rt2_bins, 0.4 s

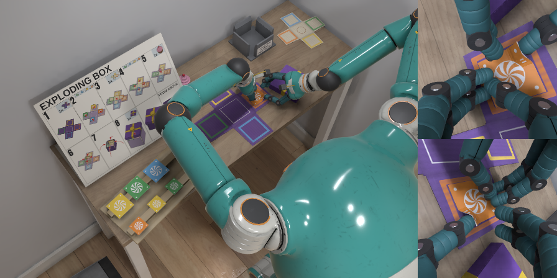R 504 -183 813, 66 38 -64, 75 -26 61, 21, tips 0 -23 147, 12 16 146, -12 15 146. L 544 -146 800, 17 -43 -89, -88 34 -34, 0, tips 0 5 144, 12 -2 146, -12 -2 145. Base. Camera -162 503 2021, 43 -29 -85, -56 -83 0

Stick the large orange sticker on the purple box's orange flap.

0 115 122 144 128 128 128 216 128 132 127 128 128 128 128 128 128 128 128 128 128 128 128 255 128 134 131 128 123 130 128 123 130 128 128 128
